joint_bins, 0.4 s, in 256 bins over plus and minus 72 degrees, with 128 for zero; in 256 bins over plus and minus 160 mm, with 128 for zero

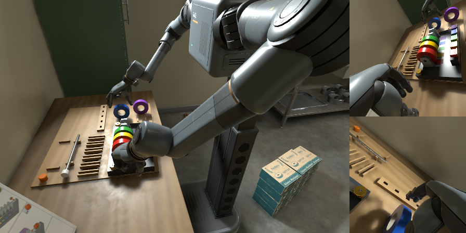R joints 5 68 -54 115 2 -47 80, 462 -273 104, 0 0 -100, 100 -7 0, 96, tips 17 -13 122, 29 102 125, 6 107 124, -13 40 66. L joints 73 97 -126 124 17 0 49, 418 280 182, 0 0 -100, -66 75 0, 32, tips 17 -22 123, 26 -71 125, 6 -72 125, -13 -41 67. Torso joints 875. Base. Camera 394 718 673, -20 -80 -56, -97 23 2

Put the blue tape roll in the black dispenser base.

127 122 127 120 123 131 128 241 128 132 129 128 122 129 128 122 127 128 128 128 128 128 128 128 128 128 128 87 128 128 128 128 128 128 128 128 128 128 128 128 128 128 128 128
